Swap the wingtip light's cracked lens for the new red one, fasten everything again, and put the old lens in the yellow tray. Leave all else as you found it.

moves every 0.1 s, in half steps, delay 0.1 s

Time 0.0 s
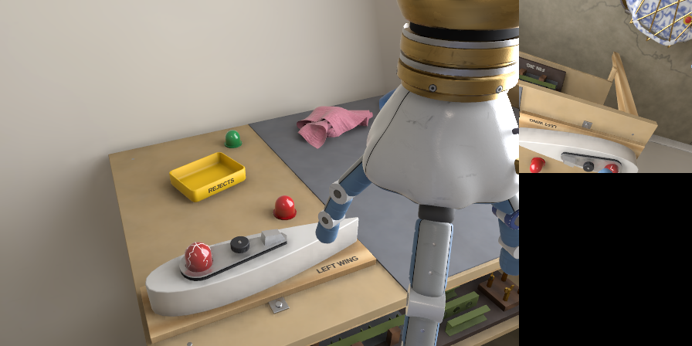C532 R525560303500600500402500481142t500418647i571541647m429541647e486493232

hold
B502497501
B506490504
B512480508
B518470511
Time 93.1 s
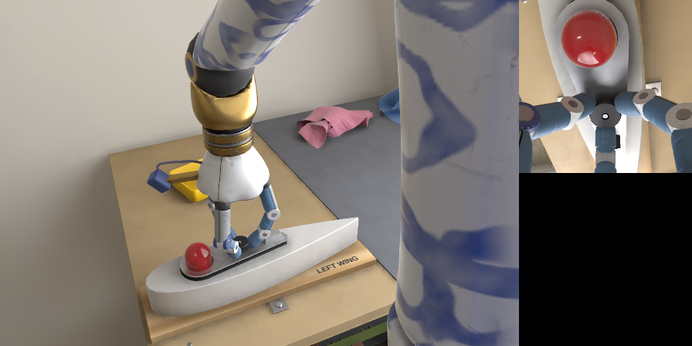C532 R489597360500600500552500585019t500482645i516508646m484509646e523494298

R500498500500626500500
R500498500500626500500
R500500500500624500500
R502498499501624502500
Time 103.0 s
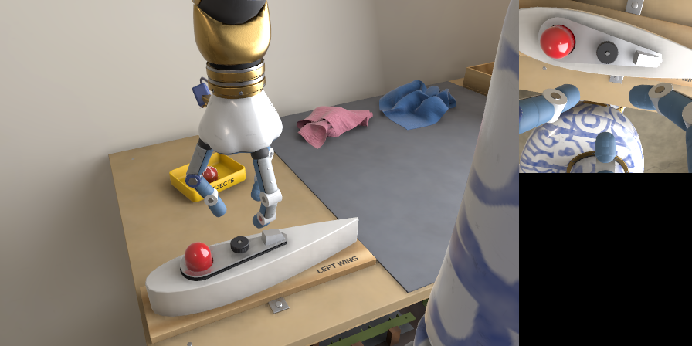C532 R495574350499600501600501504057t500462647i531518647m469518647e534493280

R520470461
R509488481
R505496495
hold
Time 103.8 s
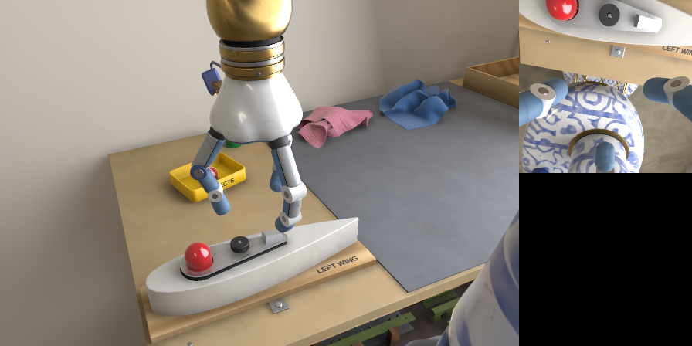C532 R498570345500600500600500504069t500457647i537521647m463521646e537494275

hold
hold
hold
hold
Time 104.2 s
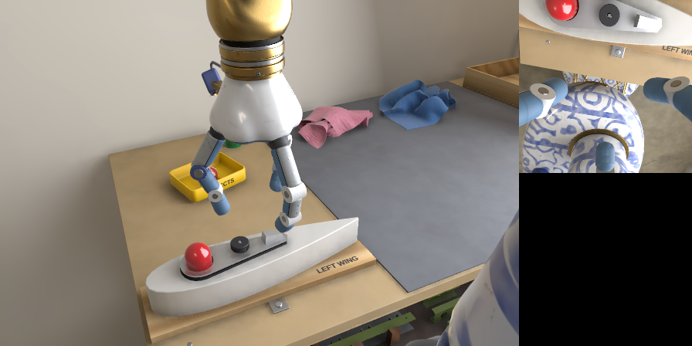C532 R498570345500600500600500504069t500457647i537521647m463521646e537494275

done
